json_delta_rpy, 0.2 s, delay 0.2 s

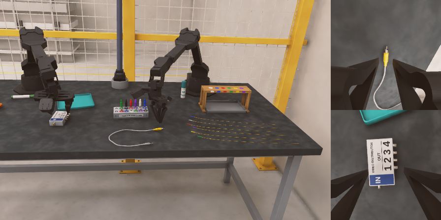R 480 -226 51, -31 1 -95, 2 100 0, 66. L 538 195 47, 21 4 -98, 95 22 21, 25. Camera 1531 105 553, -90 11 -42, 9 99 5

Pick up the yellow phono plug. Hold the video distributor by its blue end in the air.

{"right": {"position": {"x": 7.4, "y": -8.3, "z": -10.1}, "rotation": {"roll": -0.4, "pitch": -0.3, "yaw": -0.6}}, "left": {"position": {"x": 3.5, "y": -2.5, "z": -10.7}, "rotation": {"roll": -0.1, "pitch": -0.2, "yaw": 0.1}}}
